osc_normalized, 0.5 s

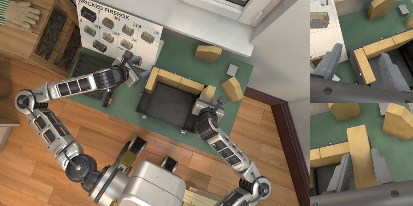R 522 -35 278, 61 13 -78, 21 -98 0, 32. L 482 265 322, 65 -24 -72, -34 -94 0, 60. Base. Camera 314 88 1184, 8 6 -100, 54 -84 -1

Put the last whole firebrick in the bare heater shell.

[0.104, 0.021, -0.460, 0.008, -0.044, -0.001, 0.99, 0.000, 0.000, 0.000, 0.000, 0.000, 0.000, -0.09, 0.000, 0.000, 0.000]
